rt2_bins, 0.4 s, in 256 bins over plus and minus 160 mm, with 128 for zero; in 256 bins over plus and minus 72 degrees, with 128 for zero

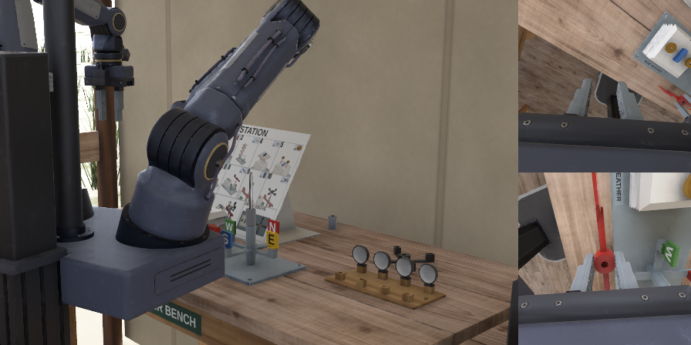R 331 3 119, 0 0 -100, 97 -24 0, 27. L 402 300 315, 0 0 -100, 21 -98 0, 34. Base. Camera -960 -997 533, 83 53 -19, 54 -84 0

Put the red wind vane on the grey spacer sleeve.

0 162 82 191 127 128 127 255 128 128 128 128 128 128 177 128 128 128
